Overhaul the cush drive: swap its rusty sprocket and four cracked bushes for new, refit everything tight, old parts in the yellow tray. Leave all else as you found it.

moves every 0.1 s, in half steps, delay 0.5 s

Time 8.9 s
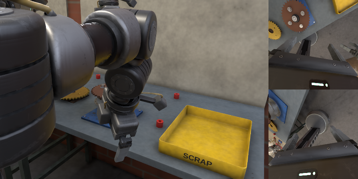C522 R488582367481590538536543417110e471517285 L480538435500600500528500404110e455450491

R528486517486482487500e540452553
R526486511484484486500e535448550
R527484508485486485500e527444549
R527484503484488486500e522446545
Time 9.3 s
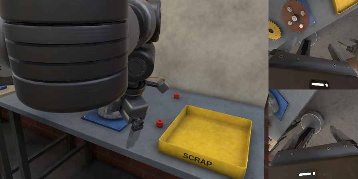C522 R492580375482594527553533422110e485511297 L479538435500600500528500404110e455450491

R524484500486490487500e515452540
R523484497488494488500e510458533
R519486495489494491500e507462525
R517486496491496492500e505468524
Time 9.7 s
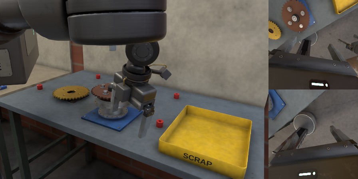C522 R498577378488598515565519426110e494501308 L479538435500600500528500404110e455450491

R512490497494496493500e502478516
R508494497495498496500e501486512
R504496500
hold
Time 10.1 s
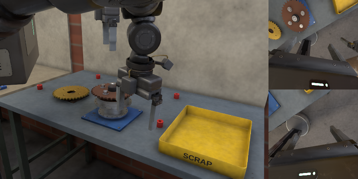C522 R503574378496600505570506429110e498491316 L479538435500600500528500404110e455450491

hold
hold
R498500499 L494518519500490500490
L487540540500478500473
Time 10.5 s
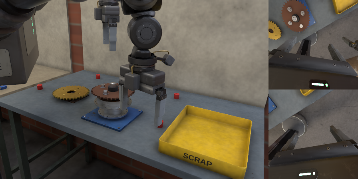C522 R505572377500600500572500431110e498485319 L479538435500600500528500404110e455450491

L482562562500466500500
L477574577500458500468
L474582583500454500500
L474582583500454500478
L474582583500454500500
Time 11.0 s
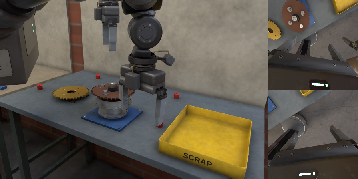C522 R505572377500600500572500431110e498485320 L479539436500600500530500405110e455450492

L475580581500454500485
L478572571500460500500e503548558
L481558559500468500495
L486540542500476500500
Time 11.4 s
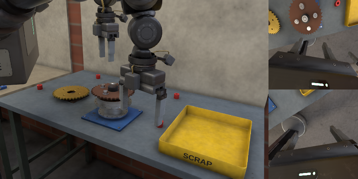C522 R505572377500600500572500431110e498485319 L475554451500600500556500417065e460459506

L491528526500484500500
L495516515503490499500
L496508509
L498502504500498500500
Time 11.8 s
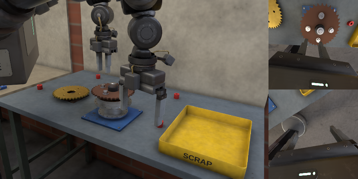C522 R505572377500600500572500431110e498485319 L470570467500600500579500439036e463471521

hold
hold
hold
L500522500
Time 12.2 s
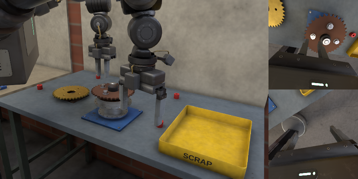C522 R505572377500600500572500431110e498485319 L468577474500600500587500450031e462476526

L500542500500502500500
L500548500
L502540501
L500528500
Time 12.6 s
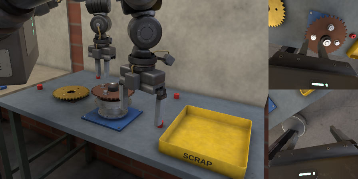C522 R505572377500600500572500431110e498485319 L468577474500600500587500451031e462477527

L498516499
L500506500
L500502500
hold
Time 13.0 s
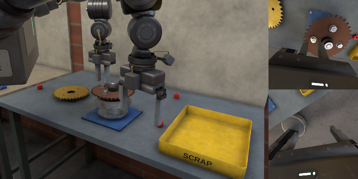C522 R505572377500600500572500431110e498485319 L468584474500600500587500450031e465483526

L500500500500500500469
hold
hold
hold
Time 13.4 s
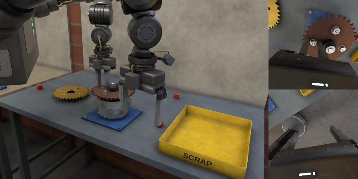C522 R505572377500600500572500431110e498485319 L468588474500600500587500450031e466486526

hold
hold
L498500499500454500500
L498500499500410500500e501498498
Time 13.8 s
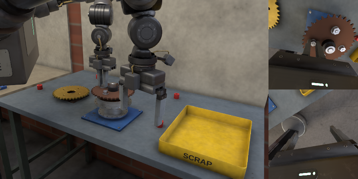C522 R505572377500600500572500431110e498485319 L468588474500600500587500450016e466487526

L498500499500388500500
L498500499500386500500
L500500500500388500500
L500500500500388500500e500500500
L500500500500388500500
L500500500500386500500
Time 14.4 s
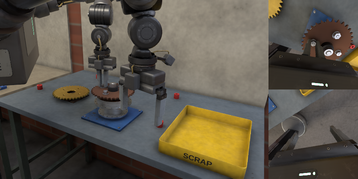C522 R505572377500600500572500431110e498485319 L468588474500600500598500479016e466487526

L500500500500386500500
L500500500500386500500e500500500
L500500500500388500500
L500500500500386500500
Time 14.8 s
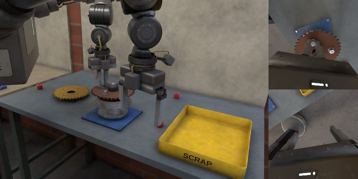C522 R505572377500600500572500431110e498485319 L468588474500600500582500557016e466487526

L500500500500386500500
L499500502500386500500e500502500
L499500502500388500500
L499500502500388500500
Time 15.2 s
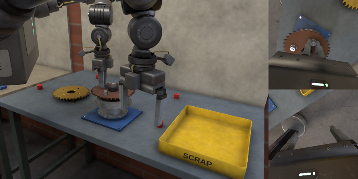C522 R505572377500600500572500431110e498485319 L468588474500600500515500599016e466488527

L499500502500388500500
L499500502500386500500e501500498
L499500502500386500500
L499500502500386500500
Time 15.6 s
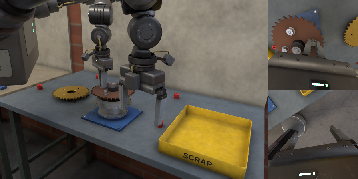C522 R505572377500600500572500431110e498485319 L468588474500600500438500579016e466489527

L499500502500388500500
L499500502500388500500e500500496
L499500502500386500500
L500500500500396500510
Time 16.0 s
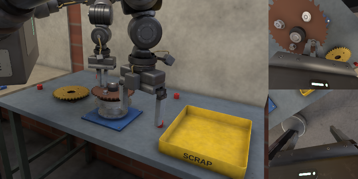C522 R505572377500600500572500431110e498485319 L468588474500600500400500509016e466490528

L498500499500432500500
hold
hold
L500498500500508500500
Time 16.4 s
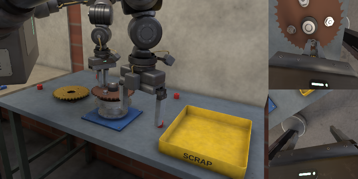C522 R505572377500600500572500431110e498485319 L468588474500600500426500433016e466491528

L500498500500548500500
L500500500500592500500e500494496
L499500502500616500500
L500500500500622500500
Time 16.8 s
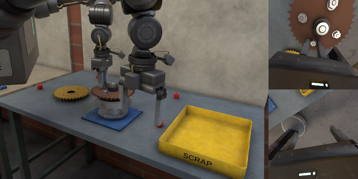C522 R505572377500600500572500431110e498485319 L468588474500600500467500406026e466491528

L500500500500620500500e501494494
L500500500500620500500
L500498500500622500500
R500500500 L500500500500622500500
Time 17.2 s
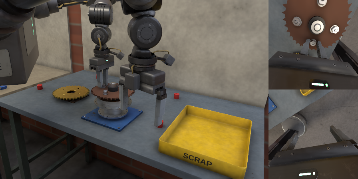C522 R505572377500600500572500431110e498485319 L468588474500600500438500421026e466491528

L500500500500620500500e500494496
L500500500500620500500
L500500500500622500500
L500500500500620500500e500494500
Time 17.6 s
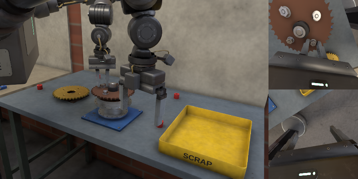C522 R505572377500600500572500431110e498485319 L468588474500600500400500496026e466489527

L499500502500620500500
L500500500500620500500
L500500500500620500500e500492496
L500500500500622500500
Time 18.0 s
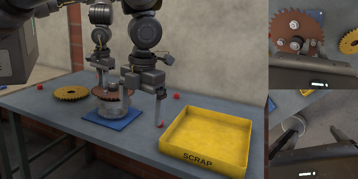C522 R505572377500600500572500431110e498485319 L468588474500600500433500574026e466489527

L500498500500622500500
L498500499500622500500
L497500501500620500500e499494502
L499500502500620500500
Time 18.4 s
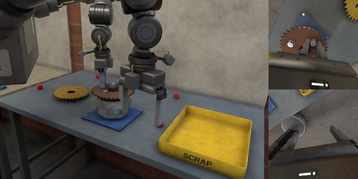C522 R505572377500600500572500431110e498485319 L468588474500600500514500599026e466488527

L500500500500620500500
L501500498499620502500e499494497
L500500500499622502500
L500498500500614500474
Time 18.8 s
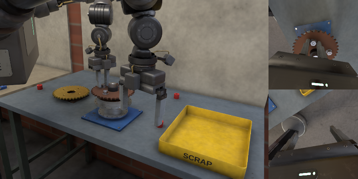C522 R505572377500600500572500431110e498485319 L468588474500600501585500552026e466487526

L500500500500572500500
L500500500500528500500
hold
hold
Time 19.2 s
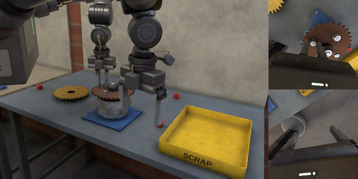C522 R505572377500600500572500431110e498485319 L468588474500600500595500469026e466486526

hold
L500500500500450500500
L498500499500402500500e501498498
L498500499500382500500
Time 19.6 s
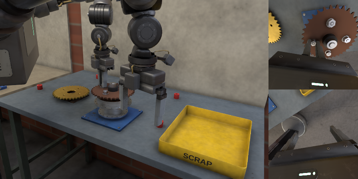C522 R505572377500600500572500431110e498485319 L468588474500600500565500424016e466486526

L498500499500380500500
L498500499500380500500
L498500499500380500500e500502500
L498500499500378500500
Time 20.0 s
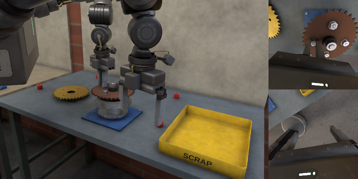C522 R505572377500600500572500431110e498485319 L468588474500600500581500441016e466486526

L498500499500380500500
L499500502500380500500
L499500502500378500500e500500500
L499500502500378500500
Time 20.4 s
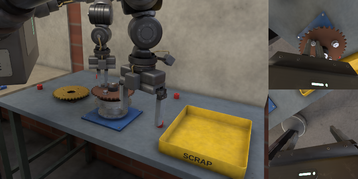C522 R505572377500600500572500431110e498485319 L468588474500600500597500523016e466487526

L500500500500380500500
L498500499500380500500
L498500499500380500500e501502498
L498500499500380500500
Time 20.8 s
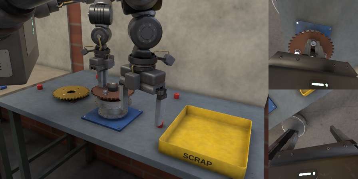C522 R505572377500600500572500431110e498485319 L468588474500600500545500589016e466488527

L498500499500380500500
L498500499500380500500e500502500
L500500500500380500500
L500500500500378500500
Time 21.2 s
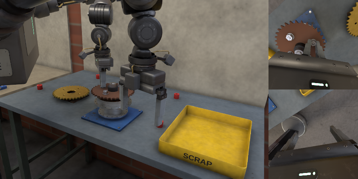C522 R505572377500600500572500431110e498485319 L468588474500600500460500592016e466489527

L500500500500378500500
L500500500500380500500e501500498
L500500500500378500500
L500500500500380500500
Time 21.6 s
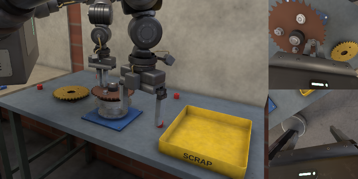C522 R505572377500600500572500431110e498485319 L468588474500600500404500529016e466489527

L500500500500386500510
L500500500500428500500
hold
L500500500500496500500
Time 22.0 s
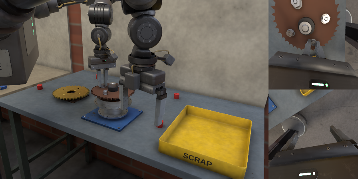C522 R505572377500600500572500431110e498485319 L468588474500600500416500445016e466490528

L500500500500508500500
L500500500500548500500e500492496
L499500502500592500500
L500498500500616500500
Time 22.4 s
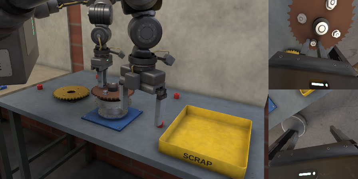C522 R505572377500600500572500431110e498485319 L468588474500600500467500406026e466491528

L498500499500622500500
L498500499500622500500e501492494
L500500500500622500500
L500498500500622500500
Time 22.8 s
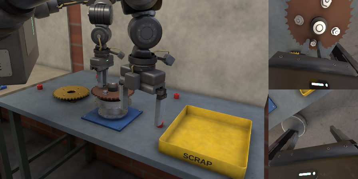C522 R505572377500600500572500431110e498485319 L468588474500600500447500415026e466491528

L499500502500620500500
L499500502500620500500e500492496
L500500500500620500500
L500500500500620500500
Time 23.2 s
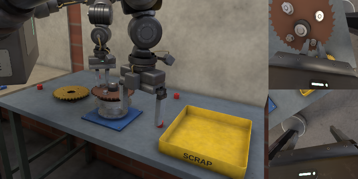C522 R505572377500600500572500431110e498485319 L468588474500600500401500486026e466490528

L501500498500620500500
L500500500500620500500e499492497
L500500500500620500500
L500498500500620500500
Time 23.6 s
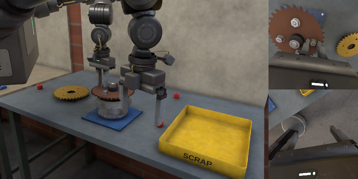C522 R505572377500600500572500431110e498485319 L468588474500600500426500567026e466489527

L500498500500622500500
L499500502500622500500e500494496
L499500502500622500500
L500500500500622500500
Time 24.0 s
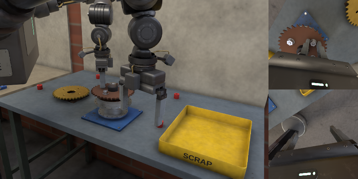C522 R505572377500600500572500431110e498485319 L468588474500600500503500600026e466488527

L498500499499620502500e499496497
L498500499500620500500
L500500500500620500500
L500500500500622500500e500494496
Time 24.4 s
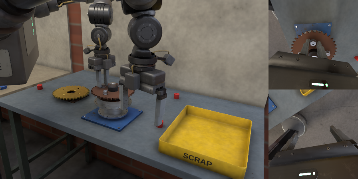C522 R505572377500600500572500431110e498485319 L468588474500600501579499562026e466487526

L500500500500612500474
L500500500500574500500
hold
hold
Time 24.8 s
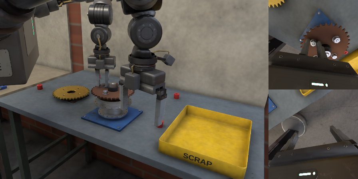C522 R505572377500600500572500431110e498485319 L468588474500600500598500479026e466486526

hold
hold
L498500499499452502500
L498500499499404502500
